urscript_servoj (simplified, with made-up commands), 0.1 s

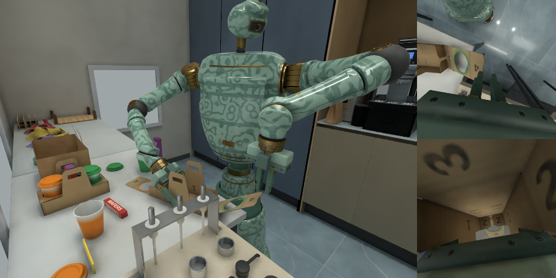R joints 61 40 -91 92 123 -35 -60, 433 -42 22, 2 80 -60, -100 2 0, 96. L joints 113 49 -126 113 114 -73 70, 434 237 139, -1 -6 -100, 17 98 -6, 16. Torso joints 340. Base. Camera 967 355 456, -83 -46 -32, -49 87 1
right: servoj([1.0609, 0.6933, -1.5873, 1.6026, 2.1484, -0.6135, -1.0499])
right: rq_move(32)
left: servoj([1.9807, 0.8497, -2.1913, 1.9690, 1.9949, -1.2787, 1.2203])
left: rq_move(217)
set_torso([0.340])
set_base([0.000, 0.000, 0.0000])

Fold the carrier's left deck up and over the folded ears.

right: servoj([1.0190, 0.6847, -1.5530, 1.5739, 2.1954, -0.6300, -1.1107])
right: rq_move(33)
left: servoj([1.8578, 0.8805, -2.1694, 1.9265, 1.8857, -1.2035, 1.3123])
